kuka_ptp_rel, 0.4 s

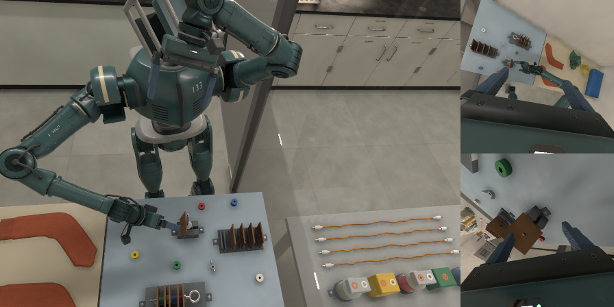R joints 85 56 -116 113 -81 27 83, 406 -119 80, 13 63 -76, -59 -57 -57, 96. L joints 138 9 -64 73 -70 103 78, 343 -48 654, 43 -35 -83, -13 -93 33, 110. Torso joints 477. Base. Camera 805 -149 1153, -49 27 -83, 32 94 12

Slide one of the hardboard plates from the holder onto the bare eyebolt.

R: PTP_REL {A1 5.54, A2 -6.17, A3 -2.94, A4 0.10, A5 -4.28, A6 1.16, A7 50.00}
L: PTP_REL {A1 -0.02, A2 0.06, A3 0.01, A4 0.01, A5 0.01, A6 0.01, A7 -0.03}
